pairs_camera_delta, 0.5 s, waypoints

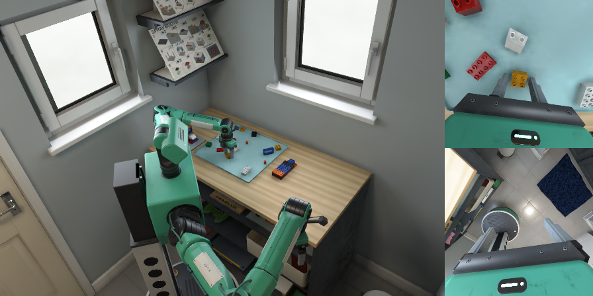R 264 366 1284, 8 78 62, 20 60 -78, 110. L 39 39 2124, 8 78 62, 62 44 -64, 45. Base. Camera 1374, -8 -78 -62

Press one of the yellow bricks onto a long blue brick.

R: position x=+0 y=+0 z=+0 rotation rx=+0.1 ry=+0.0 rz=+0.0 | L: position x=+0 y=-14 z=-12 rotation rx=-0.1 ry=-0.4 rz=-0.2 grip=-27 | base forward=+0 left=+0 turn_left=+0.0
